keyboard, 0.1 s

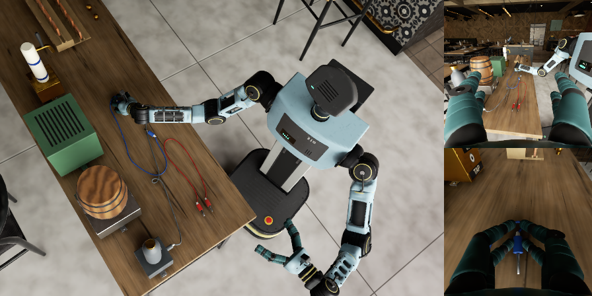R -281 1654 926, -56 57 60, 73 0 68, 5, tips 19 -11 131, 19 10 131, -19 13 132, -19 -14 132. L 318 1278 251, -65 7 75, 76 2 66, 112, tips 19 66 131, 19 -66 131, -19 -66 131, -19 66 131. Base. Camera 1683, 11 91 39, 99 -12 0

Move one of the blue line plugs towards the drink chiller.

R> z20 thumb 0 -3 0 index 0 3 0 middle 0 4 1 ring 0 -5 1
